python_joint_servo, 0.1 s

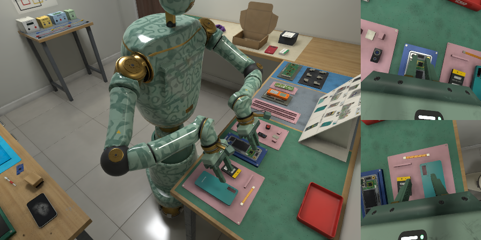R joints 64 54 -77 126 67 -94 -81, 472 -211 79, 50 2 -87, 4 -100 0, 50. L joints 66 14 -81 100 66 -110 -62, 501 1 58, 50 -2 -87, 2 -100 3, 19. Torso joints 325. Base. Camera 629 -642 752, -48 57 -67, 79 61 -4
right.servo_j([1.118, 0.938, -1.336, 2.198, 1.162, -1.648, -1.413])
right.gripper.move(0.050)
left.servo_j([1.149, 0.236, -1.407, 1.749, 1.152, -1.927, -1.084])
left.gripper.move(0.019)
torso.move(0.325)
base.move(0.000, 0.000, 0.000)

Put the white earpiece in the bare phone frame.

right.servo_j([1.118, 0.938, -1.337, 2.198, 1.162, -1.650, -1.411])
left.servo_j([1.101, 0.386, -1.431, 1.965, 1.073, -1.953, -0.989])
